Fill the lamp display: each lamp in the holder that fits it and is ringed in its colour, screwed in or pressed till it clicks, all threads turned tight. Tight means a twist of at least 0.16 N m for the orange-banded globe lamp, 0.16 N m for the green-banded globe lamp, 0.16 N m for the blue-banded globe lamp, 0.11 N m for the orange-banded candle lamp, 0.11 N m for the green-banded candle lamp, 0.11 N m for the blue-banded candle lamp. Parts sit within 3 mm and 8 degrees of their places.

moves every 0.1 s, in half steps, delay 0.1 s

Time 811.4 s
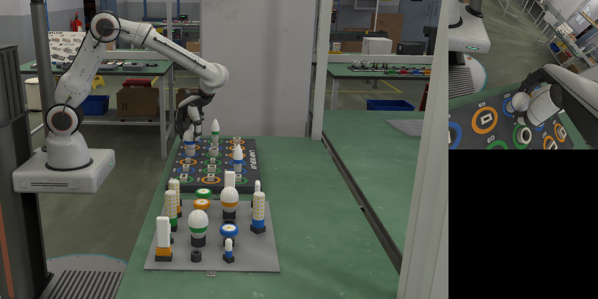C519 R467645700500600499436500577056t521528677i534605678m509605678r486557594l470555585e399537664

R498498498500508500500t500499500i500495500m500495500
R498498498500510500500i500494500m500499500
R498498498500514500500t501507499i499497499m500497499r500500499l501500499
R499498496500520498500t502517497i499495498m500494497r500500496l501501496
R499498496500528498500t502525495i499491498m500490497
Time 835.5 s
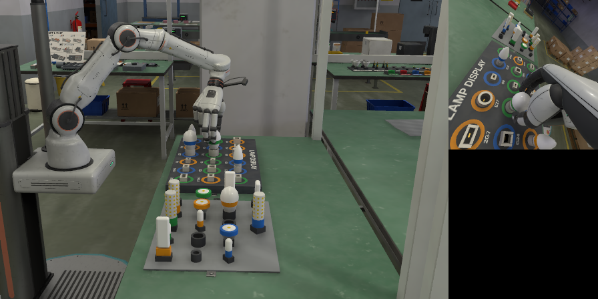C519 R491644700499600499483499401061t521525677i533607679m508607678r486557586l469557578e409547686

R498496498500400498500r500500503l501498504
R498496498500400498500
R498496498502402498500r500500503l501500503
R498496498502404498500r500500503
R498496498502406498500m501499499r500500503l500501502
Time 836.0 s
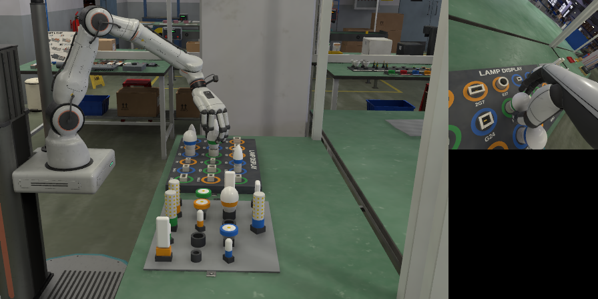C519 R492644700499600498575500434059t522526677i534607679m508607678r486557591l470555583e384531673

R498496498502416498500r500500503
R497496496502424498500
R497496496502434498500
R497496496502446500500
R500496498502456500500
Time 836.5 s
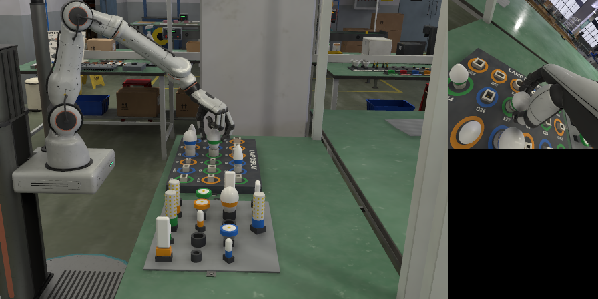C519 R491644700499600498600501492059t522526677i534607679m509606678r486557594l470556585e375528665

R502496498502462498500
R499498496504468497500
R499498496504472499500
R501496496502474500500
R502496498502474500500
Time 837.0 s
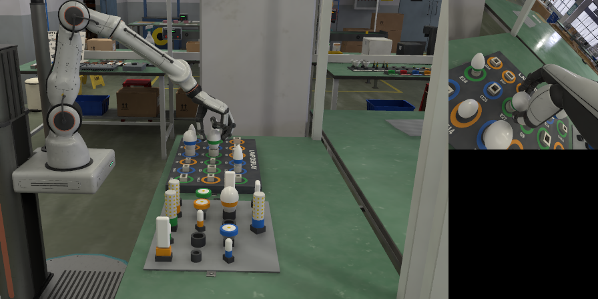C519 R491644700500600499597500525059t522526677i534607679m509606678r486557594l470556585e374528663

R500498498502474500500
R498500498500472500500
R498500498500468500500
R500498498502462502500
R500498498502458502500
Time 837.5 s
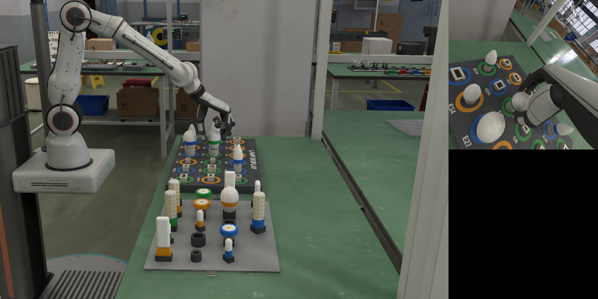C519 R491644700500600498586501550059t522526677i534607679m509606678r486557594l470556585e376528662

R500498500502452500500
R498498500502444500500
R500498498502434500500
R500498498500426502500
R500500498500414502500
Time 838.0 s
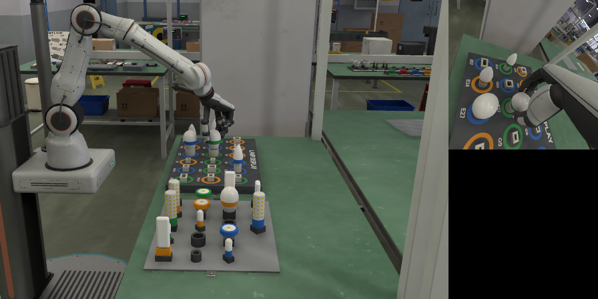C519 R491644700501600499549500587059t522526677i534607679m509606678r486557594l470556585e386531661

R498500498500404502500
R498502498501402504500
R497500496499406504500
R497500496499418504500
R498500498499438504500
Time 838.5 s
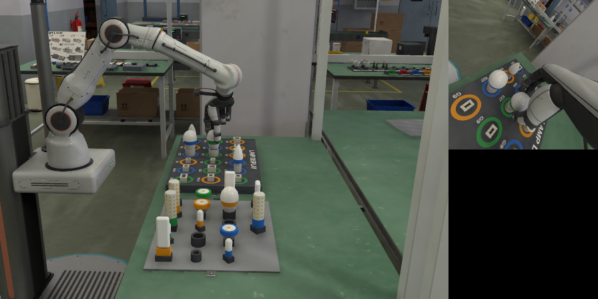C519 R491644700502600500459500591059t522526677i534607679m509606678r486557594l470556585e411544663

R498502498499466504500
hold
hold
hold
hold
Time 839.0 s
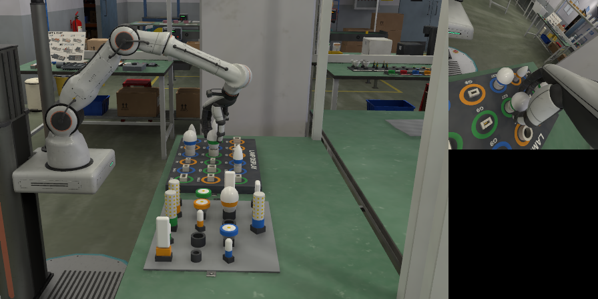C519 R491644700500600500446500584059t522526677i534607679m509606678r486557594l470556585e416547664

Rt500501499i500497499
R498498498500504500500t500506499i500493499m500496500
R498498498500508500500t500505500
R497498496500510500500t500499500i500496500m500496500
R498498498500510500500i499500500m500496500
R498498498500510500500i500501500m500496500
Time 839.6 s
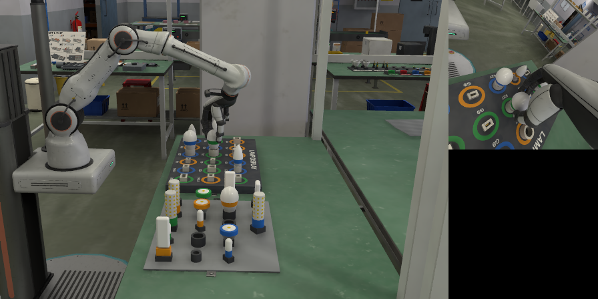C519 R491644700499600500451500587051t521528677i534601678m509602677r486557594l470556585e415547664

R498498498500514498500i500501500m500496500
R500496498500522498500t500503500i500499500m499500500r500500499
R499496496500534500500t500508499i499496499m500498499r500500497l501500498
R499498496500560500500t501513498i499494499m500495498r500500496l501501496
R498498498500586498500t501513498i499494499m500494498r500500496
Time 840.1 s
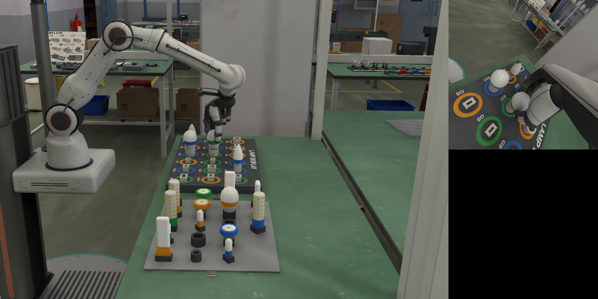C519 R491644700499600499473500596049t521530676i534601678m509600678r486557592l470556583e411543663

R496498499501596496500i499493499m500493498r500500496l501501496
R496498499501598496500r500500496l501501497
R498498498499590496500t502513498r500501496l500501497
R498498498499578496500r500501496l500500497
R496498499499568496500r500501496l500501497
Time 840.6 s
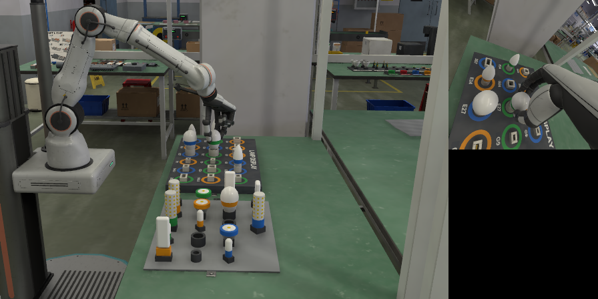C519 R491644700499600499555501583047t521530676i533600678m509599677r486558586l470558577e389532661

R496498499499560496500
R496498499500550498500r499501497l500501497
R496498501498540498500
R498498500498536498500t502512498r499502498l500501498
R498498500498532498500
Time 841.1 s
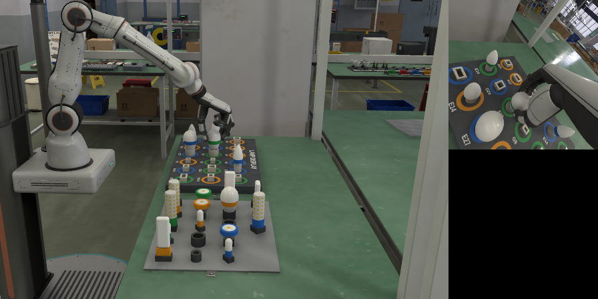C519 R491644700499600499588501547047t521531676i533600678m509599677r486559581l469559573e377528662

R498498500498530498500
R498498500500528498500r500501499
R498498500500526500500
R498498500498526500500
R498498500498528500500
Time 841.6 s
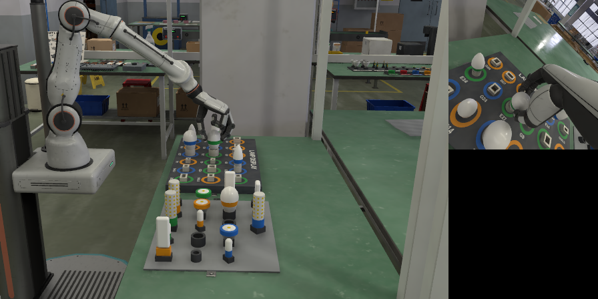C519 R491644700499600500598501521047t521531676i533600678m509599677r486561580l469560572e374528663

R498498500498532500500
R498498500498538500500
R498498500498544498500
R498498500498554498500
R498498500498572500500
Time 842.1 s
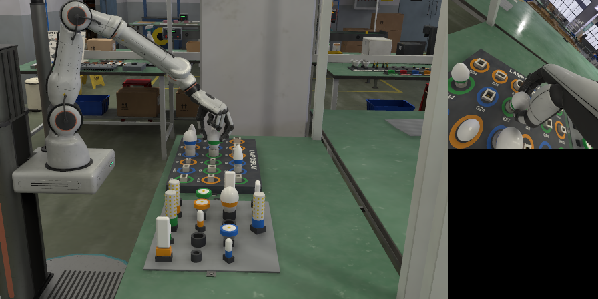C519 R491644700500600500599500486047t521531676i533600678m509599677r486561580l469560572e374528665

R500498500498584500500
R500498500498592500500
R500498500498594500500
R500498500496598503500
R500498500496600503500t503513498m499495499
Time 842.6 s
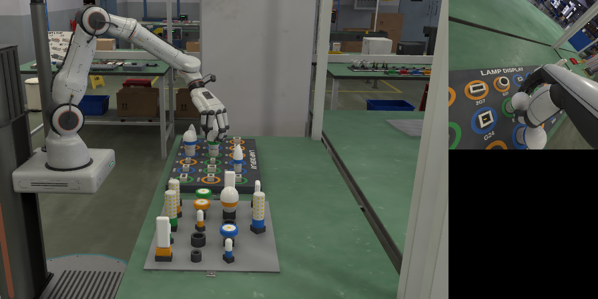C519 R491644700501600500557500418048t521530676i533600678m509599677r486561580l469560572e386532674

R500498500498600502500
R500498500500602502500
R500498500500600502500
R500498500498596502500
R500498500500580502500
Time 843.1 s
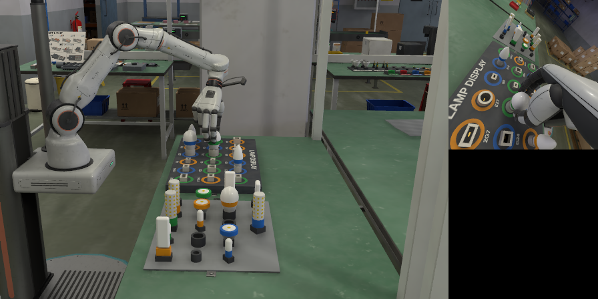C519 R491644700500600499467499406047t521531676i533600678m508599678r486561580l469560572e408547686

R500498498500560502500
R500498498500532502500
hold
R500498498502500500500
hold
